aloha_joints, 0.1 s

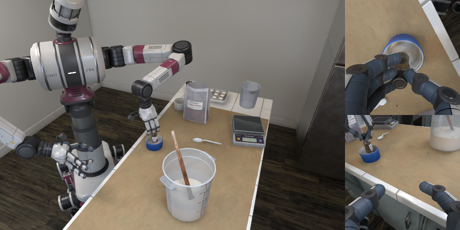R joints 110 29 30 111 -101 33 99, 479 -2 129, 17 92 -34, 98 -19 -1, 50, tips 0 -35 145, 23 102 129, 0 33 146, -23 102 129. L joints 107 64 63 130 84 83 -111, 384 305 111, 1 14 -99, -100 -7 -2, 9, tips 0 12 143, 23 -11 146, 0 -16 145, -23 -14 146. Torso joints 311. Camera 1355 15 874, -77 32 -56, 38 93 1
[1.872, 1.110, 1.096, 2.268, 1.472, 1.455, -1.933, 0.08, 0.000, 0.012, 0.143, 0.023, -0.011, 0.146, 0.000, -0.016, 0.145, -0.023, -0.014, 0.146, 1.919, 0.498, 0.522, 1.937, -1.770, 0.572, 1.721, 0.40, 0.000, -0.035, 0.145, 0.023, 0.102, 0.129, 0.000, 0.033, 0.146, -0.023, 0.102, 0.129, 0.311]

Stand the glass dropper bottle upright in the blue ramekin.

[1.862, 1.108, 1.088, 2.266, 1.459, 1.444, -1.930, 0.00, 0.000, -0.008, 0.133, 0.023, -0.012, 0.147, 0.000, 0.015, 0.127, -0.023, -0.011, 0.145, 1.919, 0.499, 0.521, 1.937, -1.770, 0.572, 1.721, 0.40, 0.000, -0.035, 0.145, 0.023, 0.102, 0.130, 0.000, 0.033, 0.146, -0.023, 0.102, 0.130, 0.311]
